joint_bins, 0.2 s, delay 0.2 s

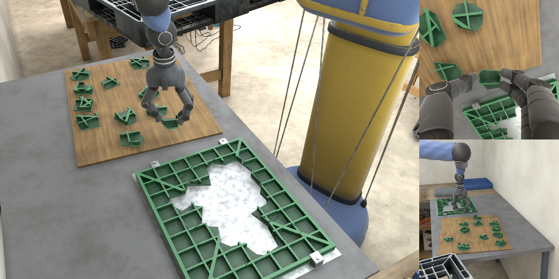R joints 85 47 -106 112 -73 -11 20, 653 -260 90, 0 1 -100, -69 72 1, 43, tips 0 -33 176, 15 32 178, -15 32 178. Torso joints 873. Base. Camera 1216 430 754, -55 -52 -65, -68 73 0

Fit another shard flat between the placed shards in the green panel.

129 111 129 112 128 133 114 47 128 128 128 128 128 128 128 128 128 128 128 128 128
